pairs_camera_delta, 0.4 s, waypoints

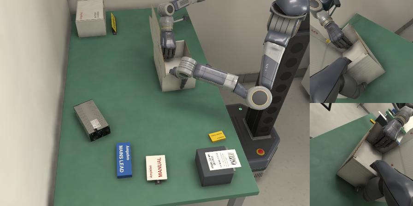R 82 -252 1618, -3 65 76, 17 75 -64, 4, tips 15 33 124, 20 52 124, 4 53 124, -13 52 122, -28 52 109. L 125 -86 1450, -1 68 73, 15 72 -67, 5, tips 15 -36 123, 21 -56 125, 4 -56 124, -13 -57 121, -27 -56 110. Base. Camera 1019, -1 -69 -72

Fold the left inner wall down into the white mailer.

R: position x=+2 y=+8 z=+13 rotation rx=+0.2 ry=+2.2 rz=-1.5 grip=-4 thumb thumb_x=+2 thumb_y=+21 thumb_z=-8 index index_x=+0 index_y=-8 index_z=-3 middle middle_x=+0 middle_y=-4 middle_z=-2 ring ring_x=+1 ring_y=-5 ring_z=-1 little little_x=+1 little_y=-1 little_z=+0 | L: position x=+1 y=+17 z=+13 rotation rx=-0.3 ry=+0.7 rz=-1.1 grip=-5 thumb thumb_x=+1 thumb_y=-6 thumb_z=-2 index index_x=-1 index_y=+6 index_z=-2 middle middle_x=+0 middle_y=+2 middle_z=+0 ring ring_x=+1 ring_y=+0 ring_z=+0 little little_x=+1 little_y=+1 little_z=+0 | base forward=+0 left=+0 turn_left=+0.0
